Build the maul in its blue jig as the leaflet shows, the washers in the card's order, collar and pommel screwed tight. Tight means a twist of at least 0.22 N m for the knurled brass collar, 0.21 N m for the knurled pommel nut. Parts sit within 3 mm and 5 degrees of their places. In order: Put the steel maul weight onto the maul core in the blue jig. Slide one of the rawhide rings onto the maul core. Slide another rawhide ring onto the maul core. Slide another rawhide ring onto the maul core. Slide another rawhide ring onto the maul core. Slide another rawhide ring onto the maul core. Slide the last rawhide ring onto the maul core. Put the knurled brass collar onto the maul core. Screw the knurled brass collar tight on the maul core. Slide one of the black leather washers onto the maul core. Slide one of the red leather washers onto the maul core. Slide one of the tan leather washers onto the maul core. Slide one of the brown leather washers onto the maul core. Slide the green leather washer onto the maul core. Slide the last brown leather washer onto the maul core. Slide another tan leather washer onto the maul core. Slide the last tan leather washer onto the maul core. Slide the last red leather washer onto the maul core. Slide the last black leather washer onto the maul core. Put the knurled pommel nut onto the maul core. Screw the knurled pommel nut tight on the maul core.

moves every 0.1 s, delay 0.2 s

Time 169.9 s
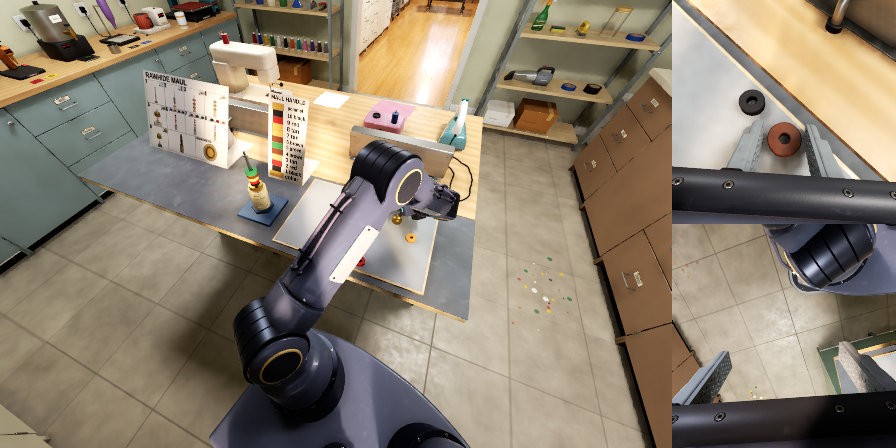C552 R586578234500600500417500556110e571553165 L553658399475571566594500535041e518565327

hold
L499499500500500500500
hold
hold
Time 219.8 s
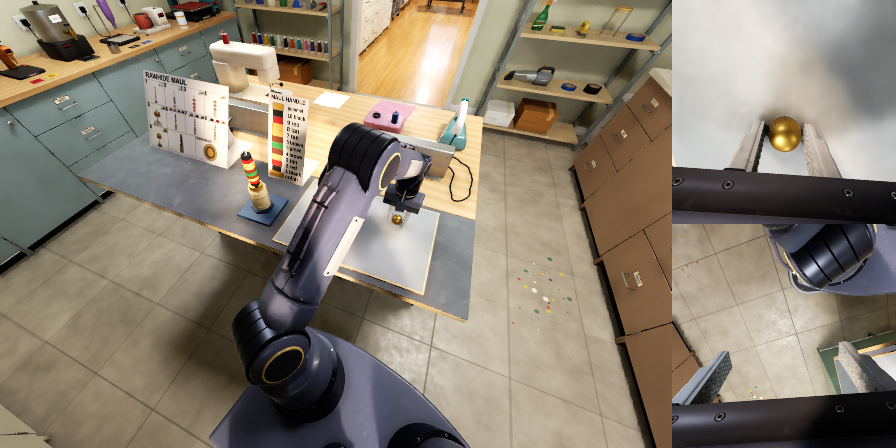C552 R586578234500600500417500556110e572553165 L549660382500600500411500545038e509559329

hold
hold
L497488500
L493475500500498500500
L479468502500493500500
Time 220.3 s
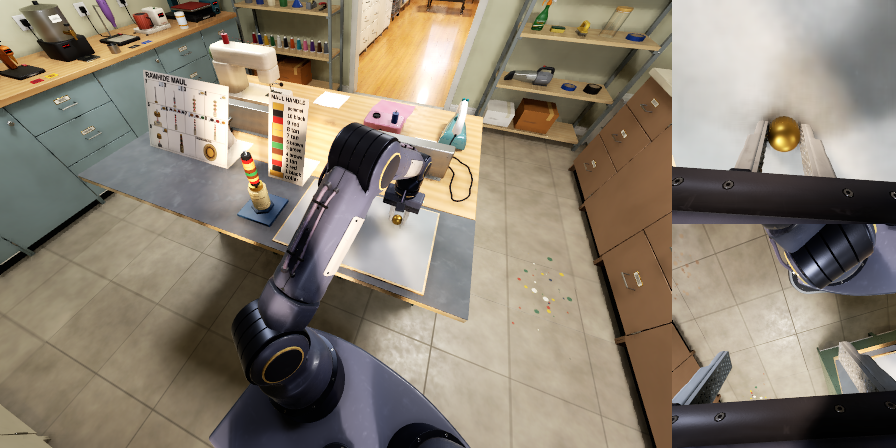C552 R586578234500600500417500556110e572553165 L549660382500600500411500545031e509559329

L465468504500487500500
L455470506500483500500
L451472506500482500500
L451475506499482501500
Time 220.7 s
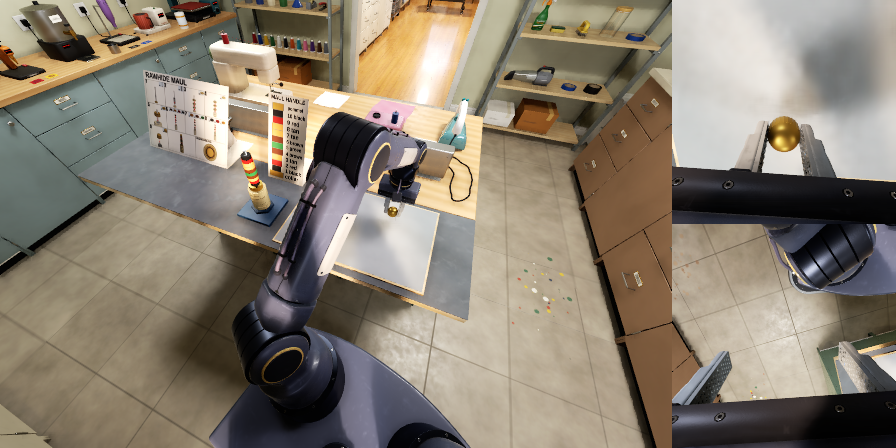C552 R586578234500600500417500556110e571553165 L539647383500600501406500533031e499550325

L451474506499482501500
L451474506500482500500
L450474506500481500500e477487489
L449474506500481500500
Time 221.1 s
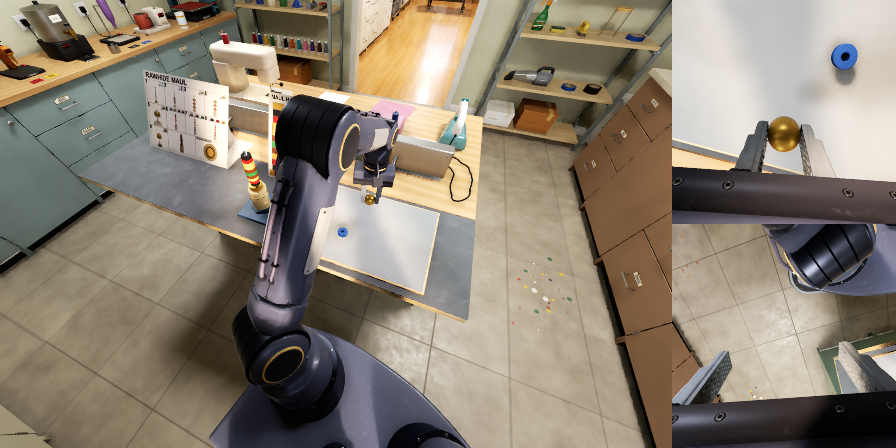C552 R586578234500600500417500556110e572553165 L519637385500600500400500508031e488543321

L451474506500482500500
L451474506500482500500
L452475506500482501500
L450474507500482501500
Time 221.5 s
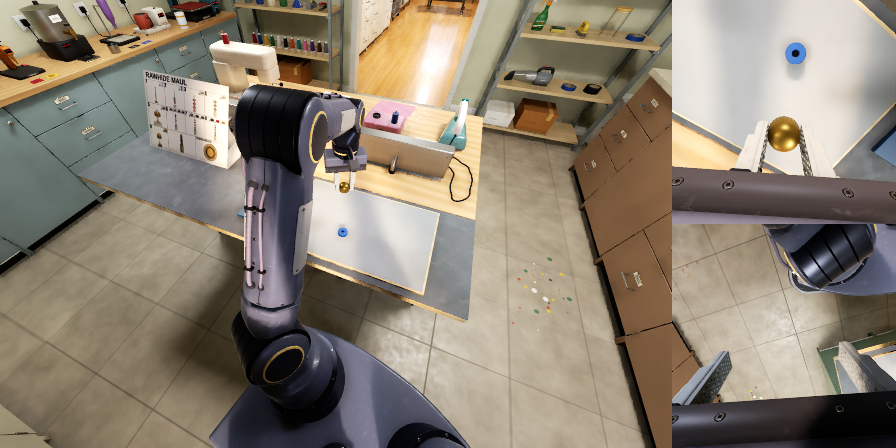C552 R586578234500600500417500556110e572553165 L501628388500600500401500484031e481540318

L451474506500482500500
L451474506500482500500
L452475506500482500500
L450474506500481501500
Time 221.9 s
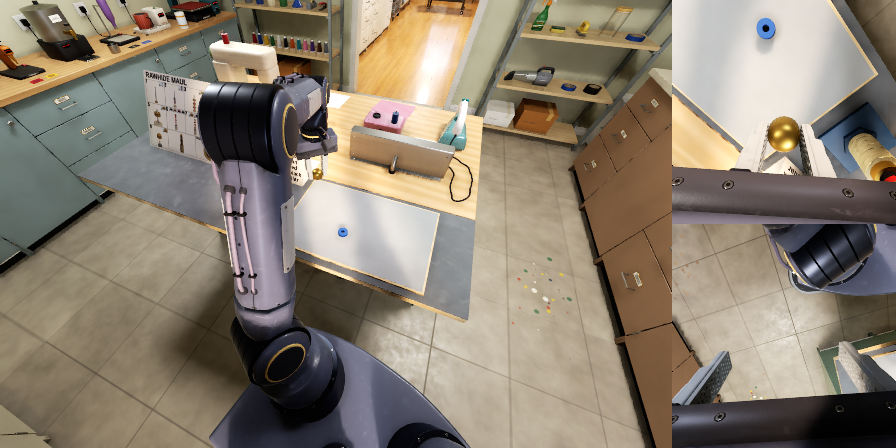C552 R586578234500600500417500556110e572553165 L481618390500600500409500459031e473538315

L452475506500482500500
L452474506500482500500
L452476506500482500500
L452481505500482501500
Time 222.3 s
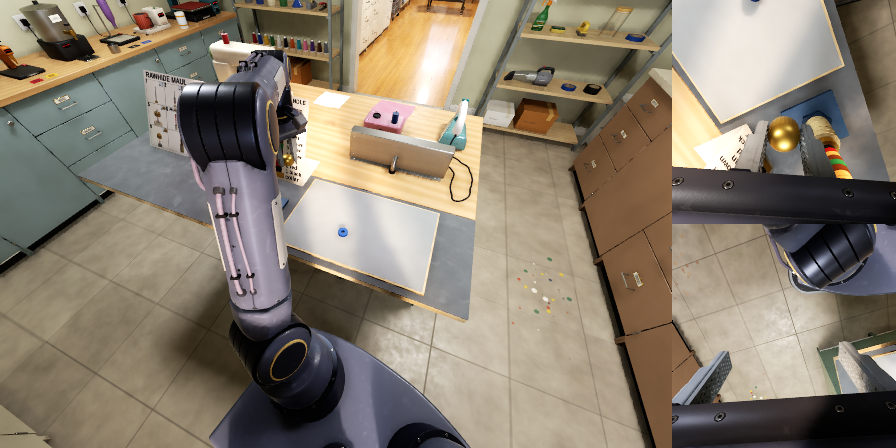C552 R586578234500600500417500556110e572553165 L461607393500600500423500437031e468538315

L454488505500483501500
L460494505500485500500
L470499504500489500500
L483501501501494500500
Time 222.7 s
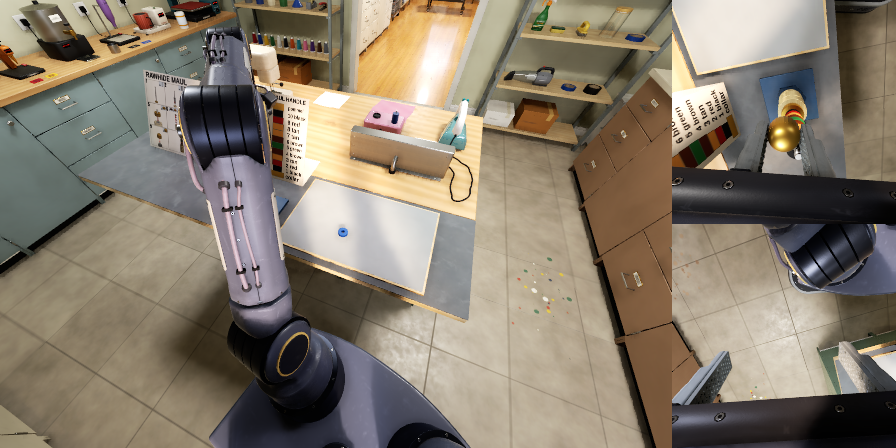C552 R586578234500600500417500556110e572553165 L441599395500600500441500419031e465541320

hold
hold
hold
hold
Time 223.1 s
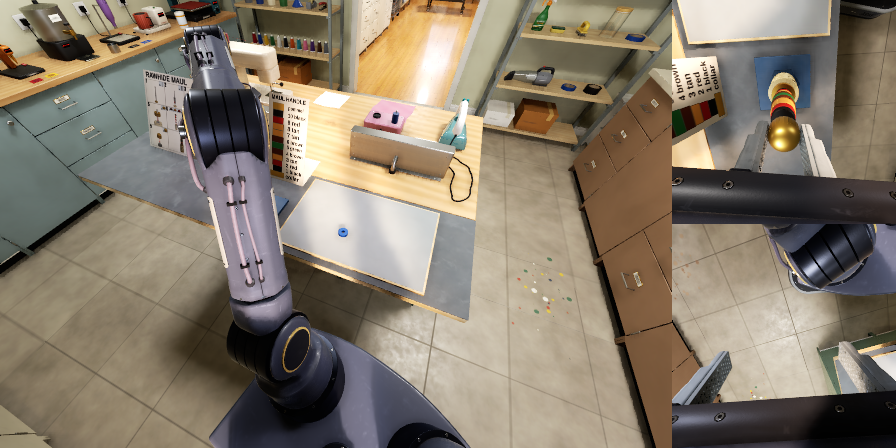C552 R586578234500600500417500556110e572553165 L433600396500600500450500413031e463543323

hold
hold
L501498499
hold
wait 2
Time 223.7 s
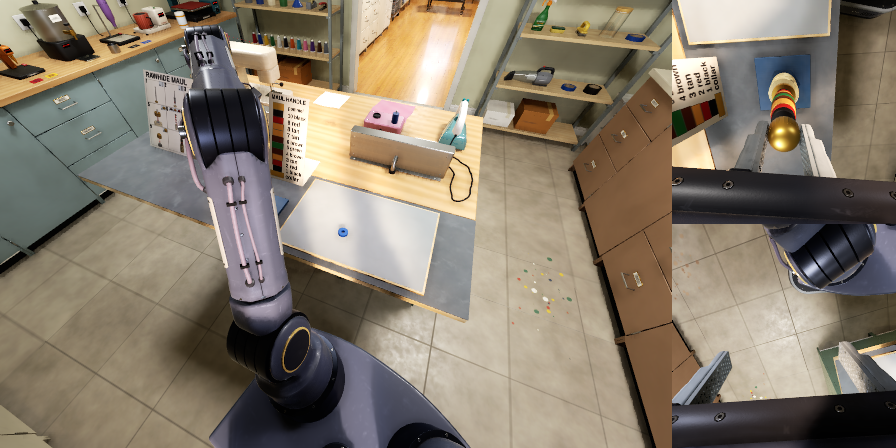C552 R586578234500600500417500556110e572553165 L434599396500600500450500414031e463543323

L499500499
L499502498499500500500
L499505498
L500506498
L500507499
L500506499
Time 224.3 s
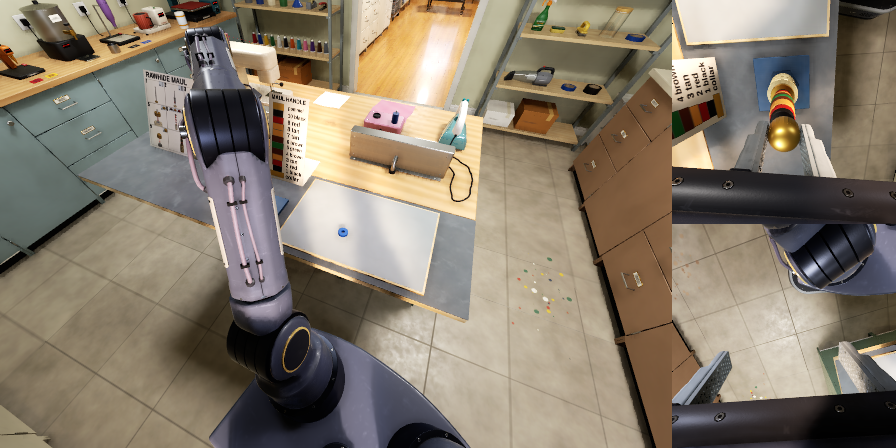C552 R586578234500600500417500556110e572553165 L433601396500600499450500414031e463543324

hold
hold
L500500498
hold
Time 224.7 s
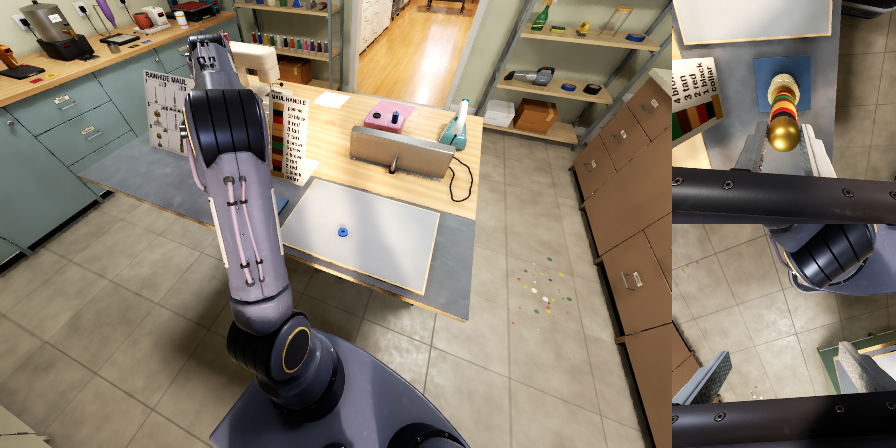C552 R586578234500600500417500556110e572553165 L433603396500600500450500414032e463543324

L500500498500503500500
L499500498500521500500
L499500499500541500500
L499500499500553500500e495500498
L500500499500555500500
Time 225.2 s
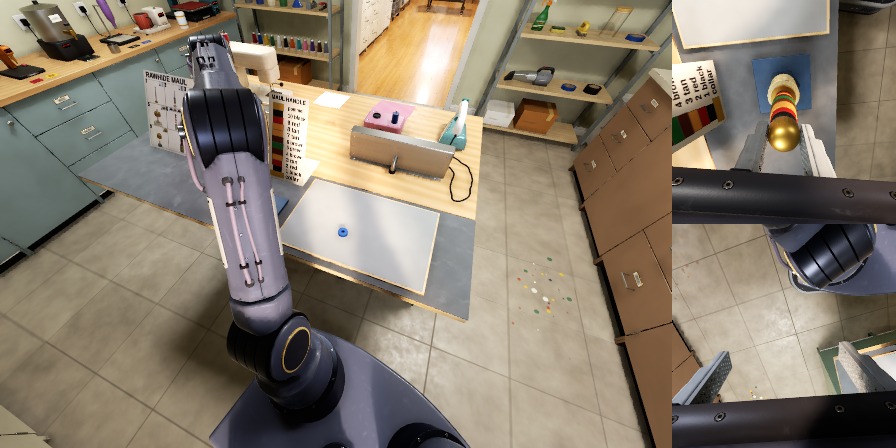C552 R586578234500600500417500556110e572553165 L433603396500600500441500419031e463543323

L500500499500554500500
L500500499500554500500
L500500498500554500500
L500500498500555500500
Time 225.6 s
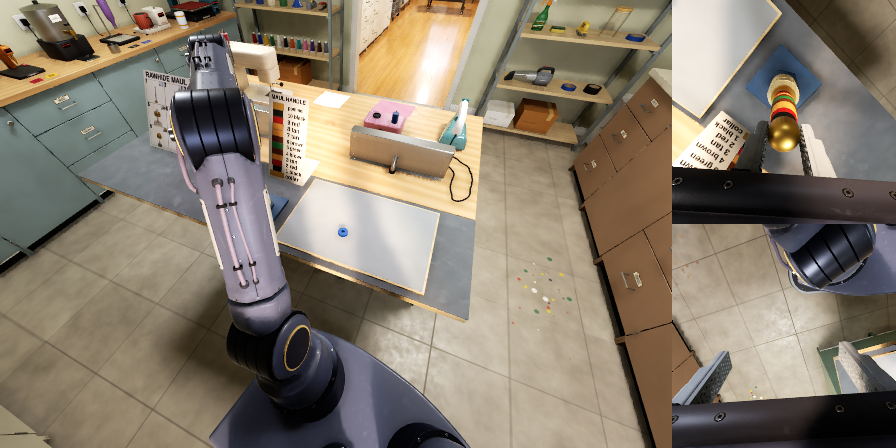C552 R586578234500600500417500556110e572553165 L433603396500600500401500483031e460543322

L500500498500555500500
L500500499500555500500
L500500499499554500500
L500500499499554500500
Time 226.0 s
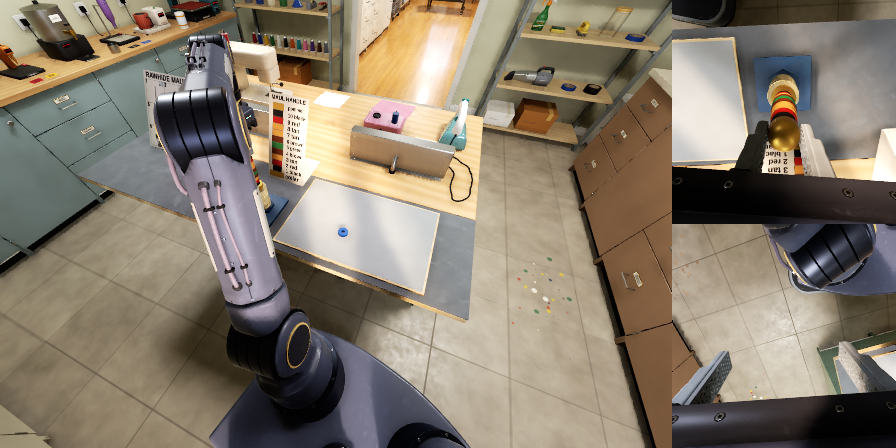C552 R586578234500600500417500556110e572553165 L433603396499600501418499557031e457542321

L500500498499554499500
L499500498500555499500
L500500498500554500500
L500500498500554500500
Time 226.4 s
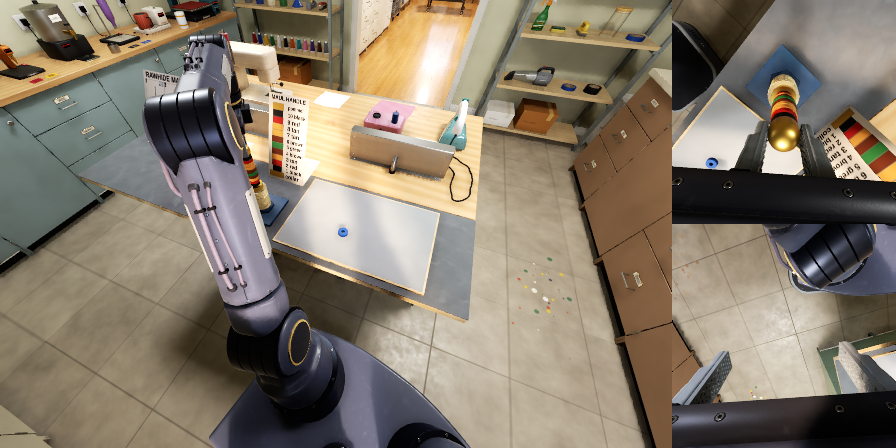C552 R586578234500600500417500556110e572553165 L433603396500600501481499598032e454543320

L500500499499554500500
L499500499499551500515
L500500499500534500510
L500500498500513500500
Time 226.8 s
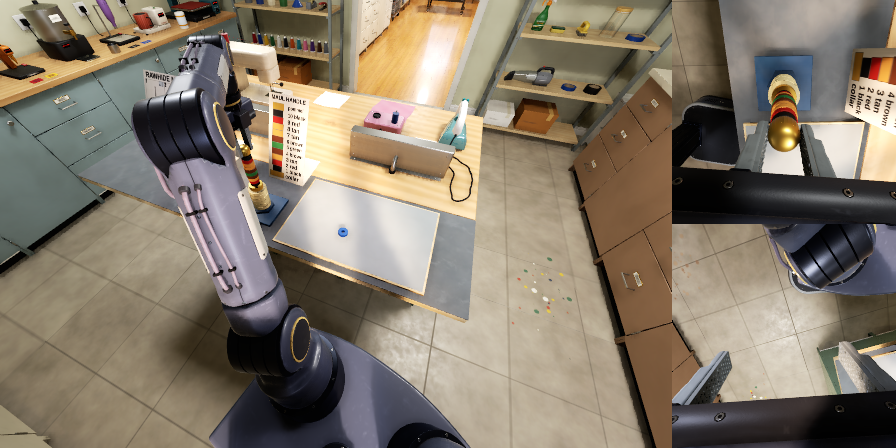C552 R586578234500600500417500556110e572553165 L433603396500600501555499584031e452543320

hold
L500499499500496500500
L500499500500478500500
L500499500500459500500e507499502
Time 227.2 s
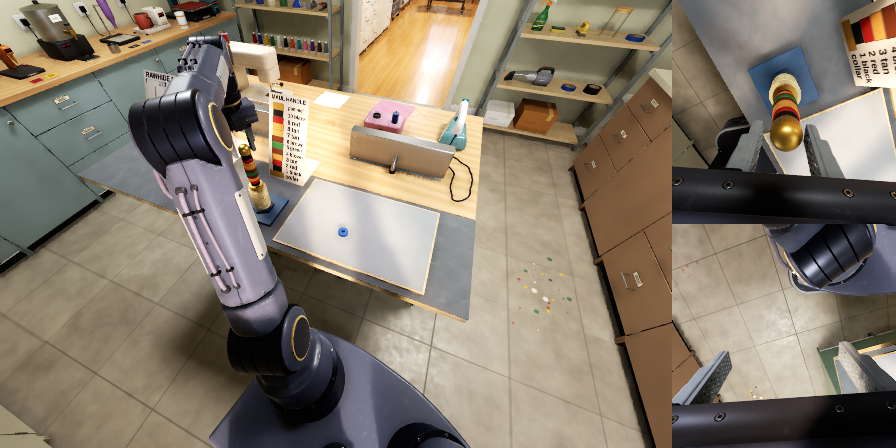C552 R586578234500600500417500556110e572553165 L433603396500600500577500563041e451543320

L500500499500447500500
L500500499500446500500
L500499499500446500500
L500499499500446500500
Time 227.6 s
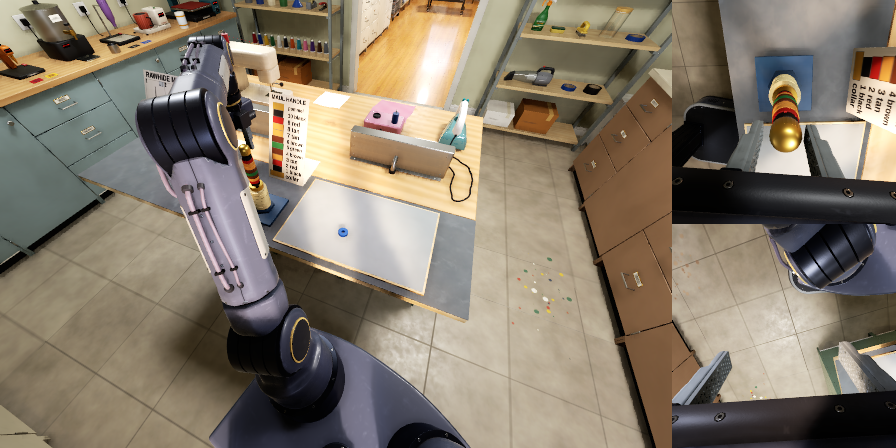C552 R586578234500600500417500556110e572553165 L433604396500600500538500592041e453543320

L500499499500445500500
L500499499500445500500
L500499499500446500500
L500499499500447500500
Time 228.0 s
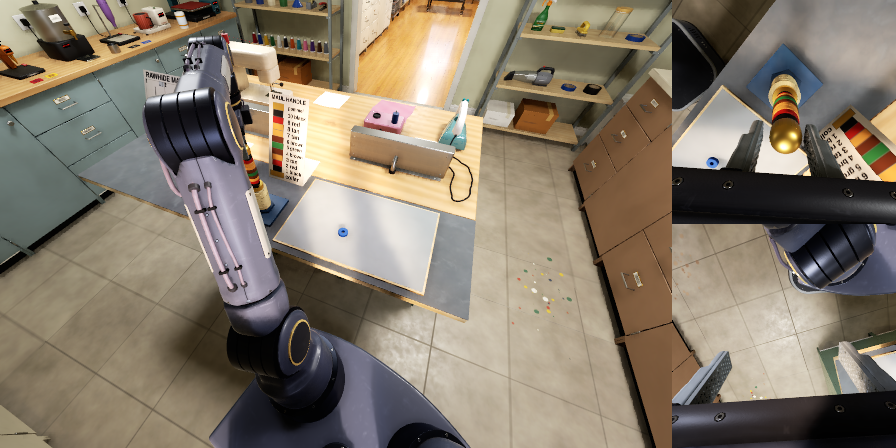C552 R586578234500600500417500556110e572553165 L433604396500600500463500593041e455543320

L500499499500445500500
L500499499500445500500e510501504
L500500499500445500500
L500500499500446500500
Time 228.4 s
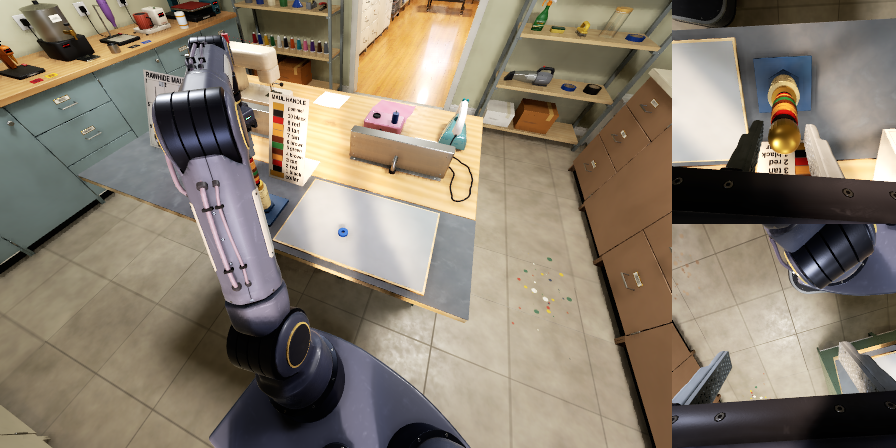C552 R586578234500600500417500556110e572553165 L433603396500600501408500540041e457542321

L499499499500446500500
L500499499500447500500
L500499499500446500500
L500500499500445500500
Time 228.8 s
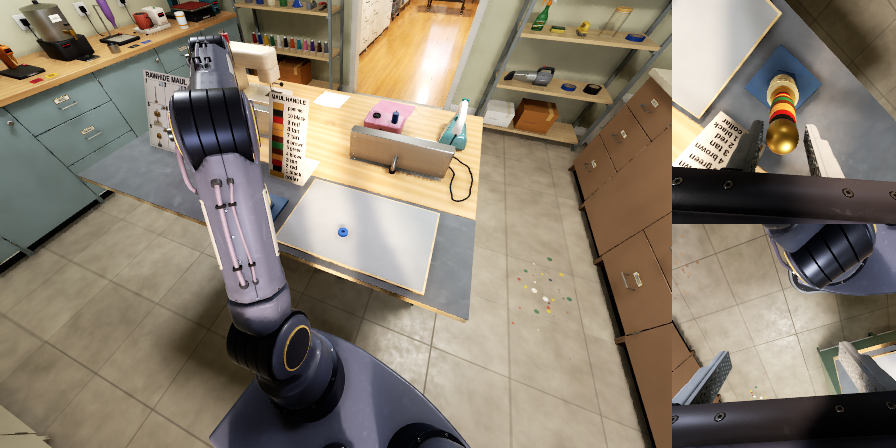C552 R586578234500600500417500556110e572553165 L433603396499600500407500464041e461543322

L500500499500445500500
L500499499500445500500
L500499500500446500500e512503506
L499499499500446500500
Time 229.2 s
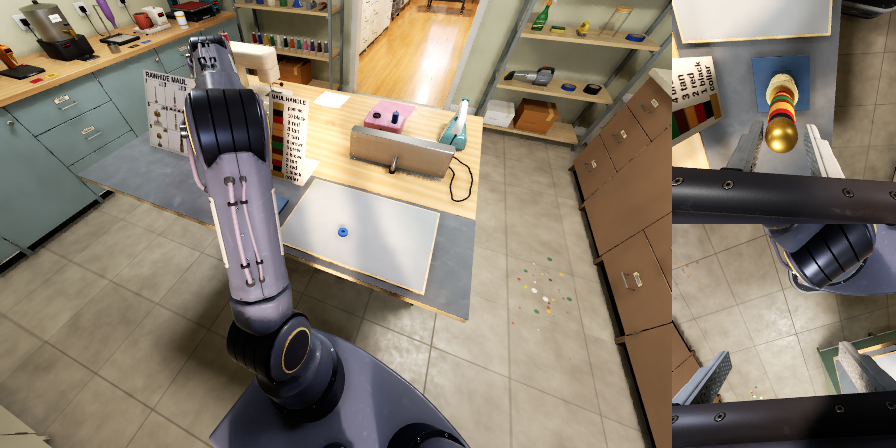C552 R586578234500600500417500556110e572553165 L433603396499600500459499409041e464543324

L500500499500446500500
L500500499500450500500
L500499499500468500500
hold
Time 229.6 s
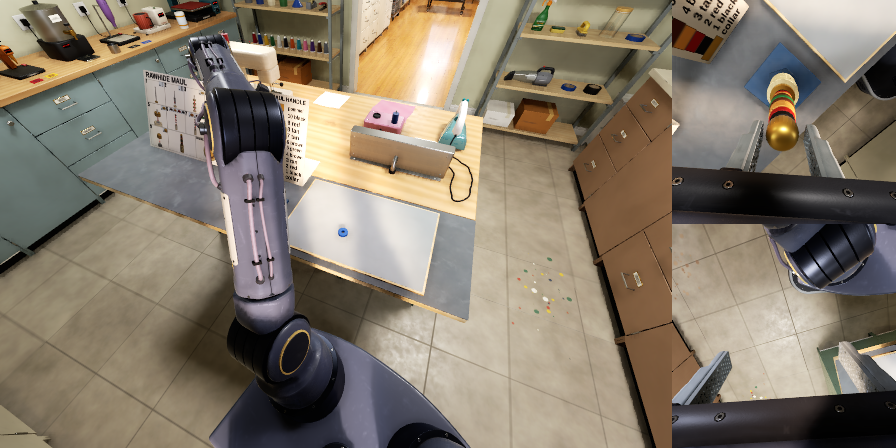C552 R586578234500600500417500556110e572553165 L433604396500600499535499406041e468545326

hold
L500500499500500500460
hold
hold
